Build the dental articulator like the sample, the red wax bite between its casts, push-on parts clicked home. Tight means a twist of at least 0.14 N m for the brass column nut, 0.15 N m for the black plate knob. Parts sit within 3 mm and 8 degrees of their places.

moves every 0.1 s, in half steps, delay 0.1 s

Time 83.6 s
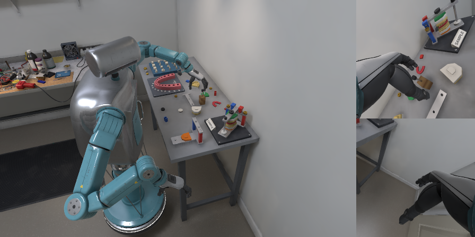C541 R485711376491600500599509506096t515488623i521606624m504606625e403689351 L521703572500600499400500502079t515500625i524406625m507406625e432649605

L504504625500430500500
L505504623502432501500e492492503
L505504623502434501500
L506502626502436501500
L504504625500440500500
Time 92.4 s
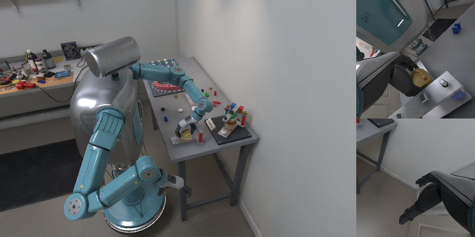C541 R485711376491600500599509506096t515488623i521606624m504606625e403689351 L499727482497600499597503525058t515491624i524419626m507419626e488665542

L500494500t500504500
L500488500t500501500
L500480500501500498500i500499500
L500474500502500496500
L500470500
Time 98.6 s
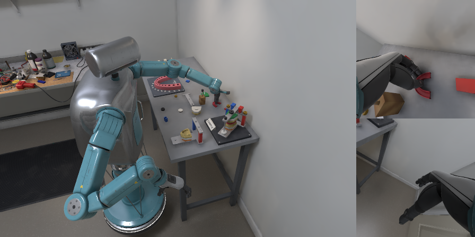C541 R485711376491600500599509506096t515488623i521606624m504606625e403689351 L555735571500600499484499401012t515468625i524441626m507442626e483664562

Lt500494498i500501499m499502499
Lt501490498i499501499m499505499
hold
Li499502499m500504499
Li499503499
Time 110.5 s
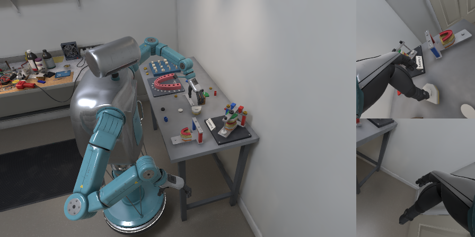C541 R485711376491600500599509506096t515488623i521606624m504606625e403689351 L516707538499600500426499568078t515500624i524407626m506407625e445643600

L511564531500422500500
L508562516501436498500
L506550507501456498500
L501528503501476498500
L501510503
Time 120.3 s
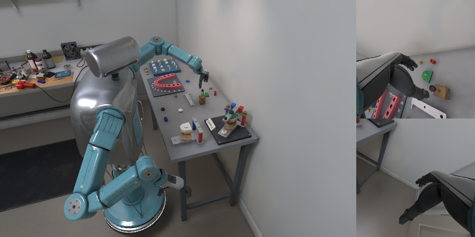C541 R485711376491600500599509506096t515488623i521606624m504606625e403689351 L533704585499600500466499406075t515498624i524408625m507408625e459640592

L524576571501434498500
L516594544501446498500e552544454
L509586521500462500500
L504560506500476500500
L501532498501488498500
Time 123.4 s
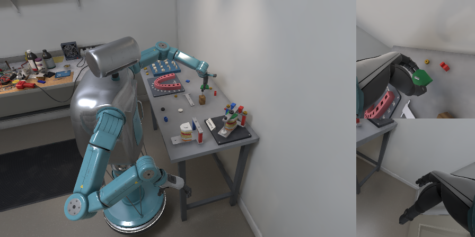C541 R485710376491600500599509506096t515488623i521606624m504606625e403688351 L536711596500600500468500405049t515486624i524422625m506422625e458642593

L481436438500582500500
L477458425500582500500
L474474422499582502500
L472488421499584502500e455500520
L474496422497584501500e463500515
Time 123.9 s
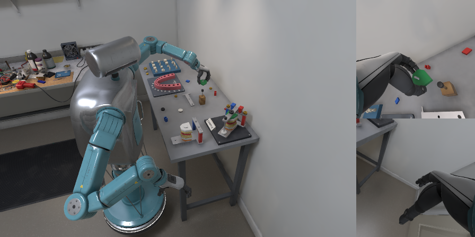C541 R485711376491600500599509506096t515488623i521606624m504606625e403689351 L530698578500600501412500452049t515486624i524422625m506422625e443640601

L476500423497582501500e471502512
L475502425497582501500e485506505
L477502425499582502500e497502501
L476502427499582502500e508498497
L476502427497582501500e512498497
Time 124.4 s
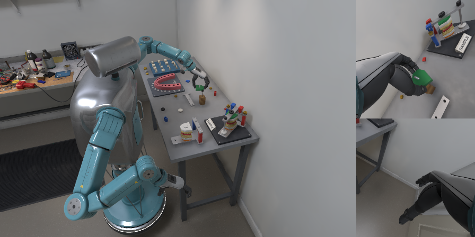C541 R485711376491600500599509506096t515488623i521606624m504606625e403688351 L524698558500600501403500526049t515486624i524422625m506422625e440641602

L478502428497582501500
L478502428499584502500
L476502427499584502500
L476500427497584501500
L476500427500582500500
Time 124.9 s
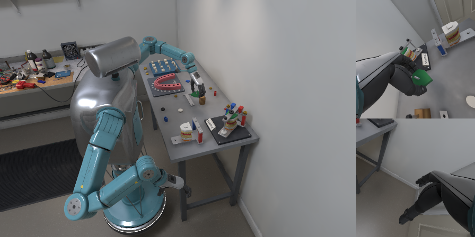C541 R485711376491600500599509506096t515488623i521606624m504606625e403689351 L518698539500600500448500585049t515486624i524422625m506422625e449641598

L475500425500582500500e566500461
L476502423500584500500e572502452
L474500422500584500500e573500444
L473502419500582500500e575504434
L474500417500582500500e576502423
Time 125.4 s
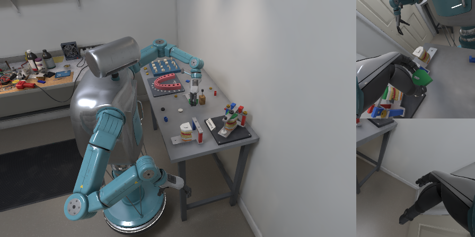C541 R485711376491600500599509506096t515488623i521606624m504606625e403688351 L511698519500600500521500598049t515486624i524422625m506422625e468642585

L471502414500582500500e572504415
L470500407500582500500e572508400
L468502402500580500500e566506389
L466512399500576500500e557508381
L469522404500568500500e546514380
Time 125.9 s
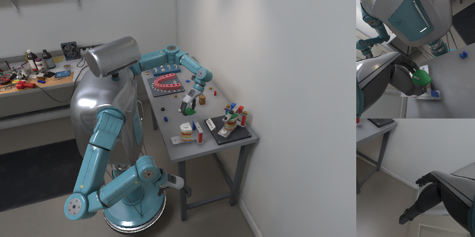C541 R485711376491600500599509506096t515488623i521606624m504606625e403688351 L503699494500600500582500557049t515486624i524422625m506422625e486643558

L477534432500550500500e527520409
L487538464500532500500e514522445
L497526488498516499500e506514476
hold
L500500500
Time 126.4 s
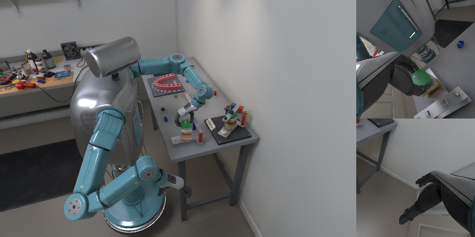C541 R485711376491600500599509506096t515488623i521606624m504606625e403689351 L499706482500600500597500526049t515486624i524422625m506422625e490647545

hold
hold
L502502501499496502500
L504504502498494506500
L502508501
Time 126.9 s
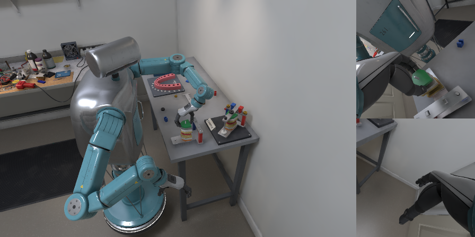C541 R485711376491600500599509506096t515488623i521606624m504606625e403689351 L499706482499600500596501528049t515486624i524422625m506422625e490648545

L502512501
L500514500t500487498m501507498
L500512500
hold
L500504500
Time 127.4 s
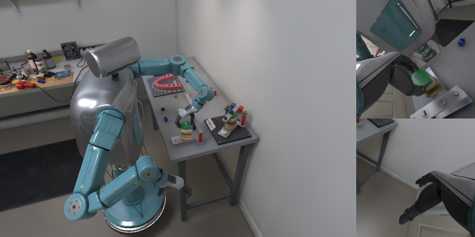C541 R485711376491600500599509506096t515488623i521606624m504606625e403689351 L499709482498600499596503529049t515486624i524423625m507423625e490650545

hold
hold
L500500500t501489499i499505500m500505499
L500498500t500496500i500502500m500502500
Lt500501500i500499500m500499500
Lt500501500i500499500m500499500
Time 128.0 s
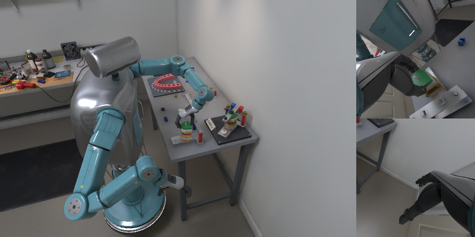C541 R485711376491600500599509506096t515488623i521606624m504606625e403689351 L499709482498600499596502529051t514488624i524422625m507421625e490650545

Lt500502500i500498500m500498500
Lt500502500i500498500m500498500
L500496500t500504500i500495500m500495500
L500490500t500503500i500495500
L500478500m499497500
L500468500501500498500t501500500
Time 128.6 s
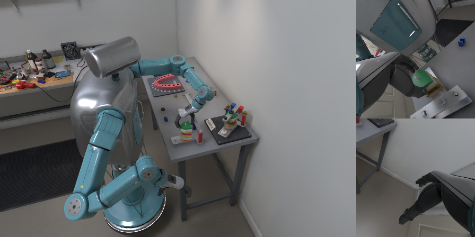C541 R485711376491600500599509506096t515488623i521606624m504606625e403689351 L499708482498600499596503529060t514491624i524416625m507416625e490649545

L500456500m499499500e499470502
L500448500502500496500e499464502
L500452500e499472502
L500464500e500482500
L500480500e498484499
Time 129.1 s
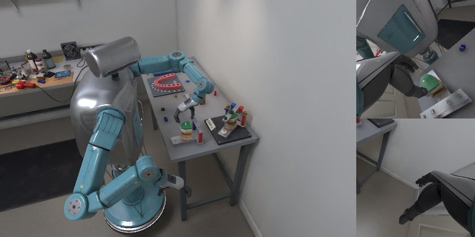C541 R485711376491600500599509506096t515488623i521606624m504606625e403689351 L499696482500600500596500529061t515491624i524416625m506415625e490642546

L500492500e498492499
Le501500498
hold
hold
B499499501
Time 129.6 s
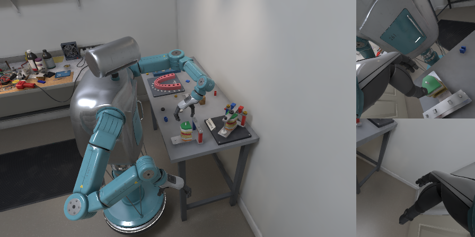C541 R485711376491600500599509506096t515488623i521606624m504606625e403689351 L499694482500600500596500529061t515491624i524416625m506415625e490641546

B496492508
B491479520
B486465533
L498500495 B482454542
B480449547
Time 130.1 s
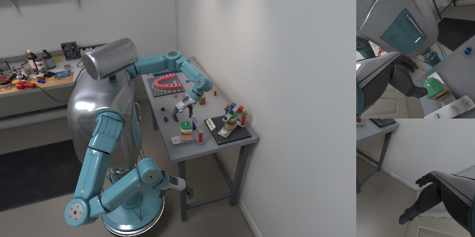C541 R488711371491600499599509513096t515488623i521606624m504606625e409689337 L495694478500600499593500536061t515491624i524416625m506415625e478641540

B481450547
B483455542
B486465533
B491479521
hold
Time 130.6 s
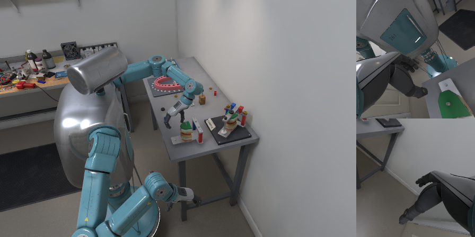C541 R495711361491600498596509528096t515488623i521606624m504606625e421689318 L485694467500600500587500549061t515491624i524416625m506415625e461641528

L502500505500500500500
hold
hold
L499500497
hold
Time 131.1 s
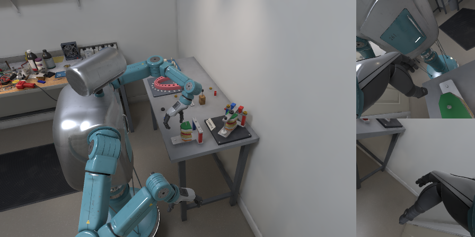C541 R495711361492600498595509529096t515488623i521606624m504606625e421689318 L485694468500600500587500550061t515491624i524416625m506415625e461641528

hold
hold
L502508520500492500500t500498500i500501500m500501500
L505518545500482500500t500494500i500505500m500505500
L507530577500468500500
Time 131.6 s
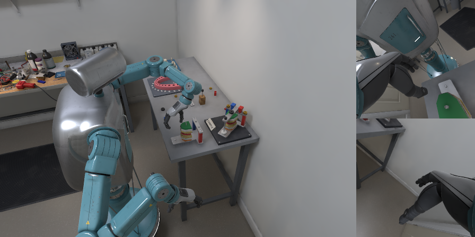C541 R495711361492600498595509529096t515488623i521606624m504606625e421689318 L486696472500600500583500555058t515489624i524417625m506417625e459642532

L506540598500452500500t500495500i500505500m500505500e446516586
L509546612500436500500t500501500i500501500m500501500e429516596
L509546617500426500500t500489499i500506499m500505499e417518593
L509546619500420500500t500499500i500502500m500502500e413518583
L509546617500416500500t500491499i500505499m500505499e409516572
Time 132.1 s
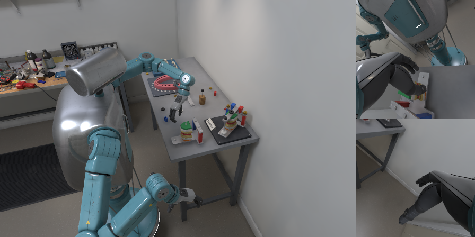C541 R496711361492600498595509529096t515488623i521606624m504606625e421689318 L488708501500600500539500592042t515481624i524424625m506423625e440647555

L509546617500416500500t500502501i500499501m500500501e409516562
L509548617500416500500e416516549
L511546618500418500500e421514538
L509546617500422500500e429512529
L508544614503432499500
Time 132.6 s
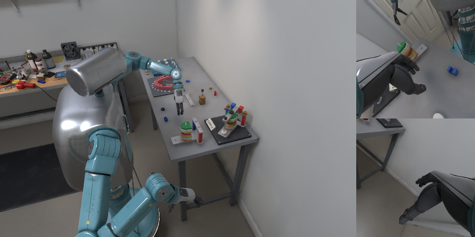C541 R495711361492600498595509529096t515488623i521606624m504606625e421689318 L490720532500600499464501593044t515483625i524423626m506423626e418651567

L508544605503444499500
L507540577501460498500
L505534545500476500500
L503520519500488500500
hold
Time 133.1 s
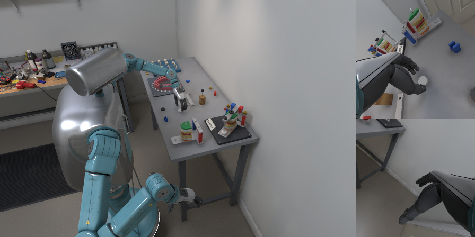C541 R495711361492600498595509529096t515488623i521606624m504606625e421689318 L492729550500600499436500577045t515483625i524423626m506423626e413655569

hold
hold
L501514498t500494500i500506500m500505500
L501526498
L501528498t500494500i500507500m500505500
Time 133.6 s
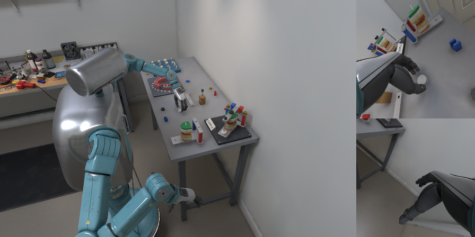C541 R495711361492600498595509529096t515488623i521606624m504606625e421689318 L492732549500600499436500577037t515479625i524427626m506427626e413656568

L501522498t500494500i500507500m500505500
L501514498t500495500i500507500m500505500
Lt500495500i500507500m500506500
Lt500499499i500502499m500506499
Lt500496499i500503499m500501499
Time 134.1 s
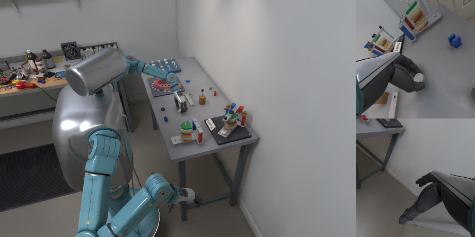C541 R495711361492600498595509529096t515488623i521606624m504606625e421689318 L492735549500600500436500577027t515476625i524435626m506434626e414657568

Lt500491498i499505499m500502499
Lt500485497i499507499m500504499
L497500501t501483496i499508498m500506498
L499484502
L500460500500502500500i499509497e496476505
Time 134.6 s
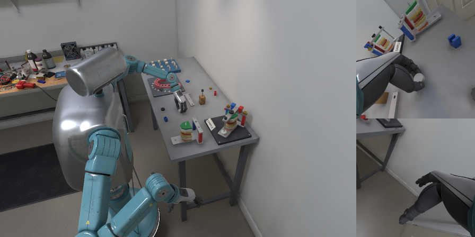C541 R496711361492600498595509529096t515488623i521606624m504606625e421689318 L492734549500600500436500577024t515474625i524435626m506434625e414657568

L501426498500506500500
L499402497500508500500
L498390490500510500500
L497390475500514500500
L495406446500516500500e497464501
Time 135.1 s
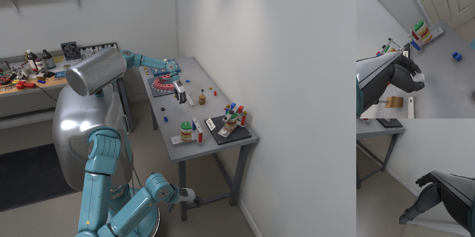C541 R495711361492600498595509529096t515488623i521606624m504606625e421689318 L491709547501600500442501582024t515474625i525436626m506434625e410648570

L491430414499516502500e505466498
L489458393499516502500
L488478384499518502500
L487492382500518500500
L486498379500518500500e540490487
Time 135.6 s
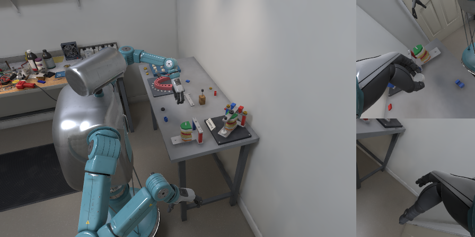C541 R495711361492600498595509529096t515488623i521606624m504606625e421689318 L489698520500600500455500590024t515474625i525436626m506434625e415642568

L485500381500520500500e549488482
L487502382498520499500e556486476
L487508382497518501500
L486522388499516502500
L488552406500516500500t503485496i498508498
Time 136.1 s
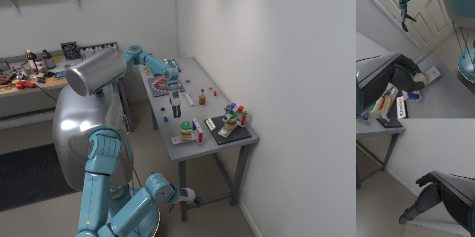C541 R495711361492600498595509529096t515488623i521606624m504606625e421689318 L485700488499600501471499596024t515474625i525436626m506434625e431640561

L492582427498516499500e557532463
L495598455498514499500e543544470
L497600475498510499500e529550477
L498584490498506499500
L499558497500504500500
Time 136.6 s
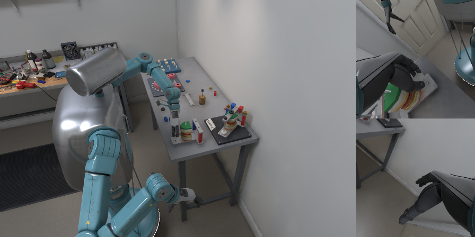C541 R496711361492600498595509529096t515488623i521606624m504606625e421689318 L484723477499600500482500598024t516474625i524435626m506434625e441651554

L500530500
hold
hold
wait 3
L502500501
hold
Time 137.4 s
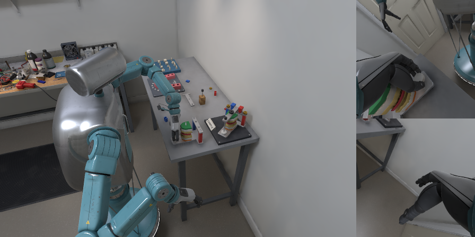C541 R495711361492600498595509529096t515488623i521606624m504606625e421689318 L484727477499600500483500598024t516474625i524435626m506434625e442653553

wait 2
L499502502
L500504504499500502500
L500510504
L502514501t500485496i498510497
L500516500
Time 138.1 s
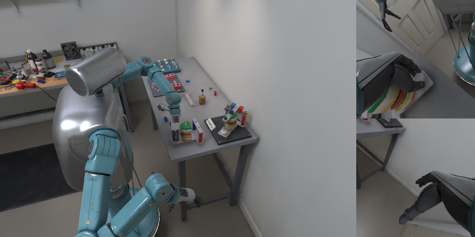C541 R495711361492600498595509529096t515488623i521606624m504606625e421689318 L484729478498600500483500598024t516474625i524435626m506434625e442655553

L500514500
L500510500
hold
hold
hold
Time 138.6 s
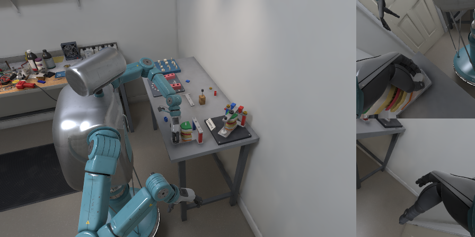C541 R495711361492600498595509529096t515488623i521606624m504606625e421689318 L484731477498600500483500598024t515474625i524435626m506434625e442656553

Lt501492499i499505499m500503499
L501500503t501500500i500501500m500501500
Lt500501500i500499500m500499500
Lt500501500i500498500m500498500
L499500502t500502500i500498500m500498500
Lt500503500i500498500m500497500
L500496500i500497500m500497500
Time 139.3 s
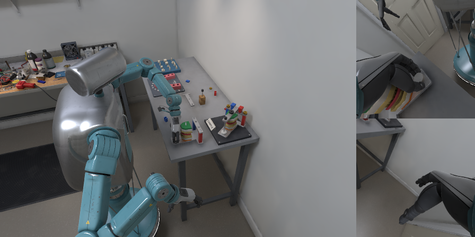C541 R495711361492600498595509529096t515488623i521606624m504606625e421689318 L484731478498600500483500598030t516476625i524432626m506431625e442656553

L500490500
L501482498i500497500m500500499
L501480498t500499500i499499500m500501500
L500488500i499500499
hold
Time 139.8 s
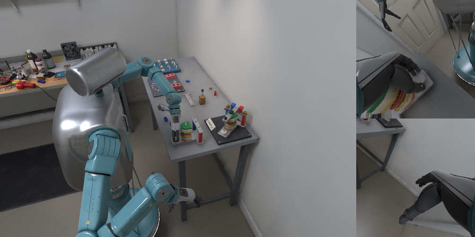C541 R495711361492600498595509529096t515488623i521606624m504606625e421689318 L484727477499600500482500598034t515478625i524429626m506429625e441654553

hold
hold
L501500498t500494500i500504500m500505500
L502502496499500497500
Lt499494500i500504500m500505500
L501502498501500498500t499494500i500504500m500505500
